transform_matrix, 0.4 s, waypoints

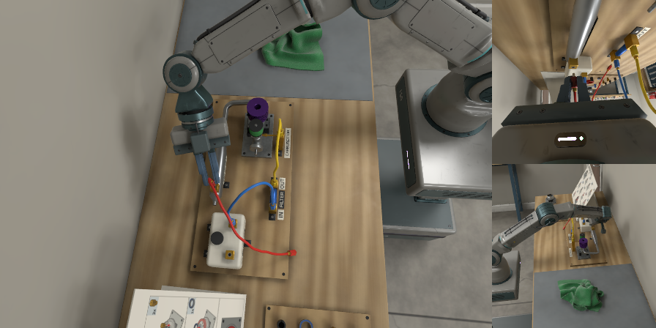R 657 264 118, -17 69 -71, -97 -25 0, 12. Camera 528 467 759, 8 -35 -93, -100 -7 -6
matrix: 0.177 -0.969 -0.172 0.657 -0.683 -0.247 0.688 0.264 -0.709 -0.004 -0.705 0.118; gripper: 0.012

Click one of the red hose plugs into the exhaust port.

matrix: 0.179 -0.969 -0.170 0.656 -0.677 -0.247 0.693 0.264 -0.713 -0.009 -0.701 0.108; gripper: 0.000
